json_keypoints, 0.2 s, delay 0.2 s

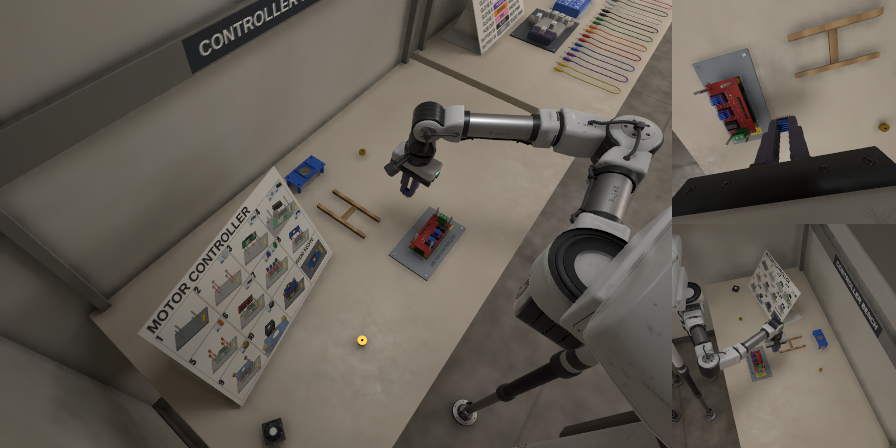R 643 -148 135, 2 0 -100, 98 18 2, 13. Base. Camera 291 412 900, 42 -38 -83, -64 -77 2
{"arm": {"points": [641.1, -147.4, 254.7, 627.0, -150.4, 134.5, 659.4, -144.6, 135.0]}, "base": [0.0, 0.0, 0.000]}

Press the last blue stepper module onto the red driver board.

{"arm": {"points": [549.9, -181.8, 263.7, 540.8, -182.9, 143.7, 560.4, -179.2, 143.8]}, "base": [0.1, 0.1, 0.000]}
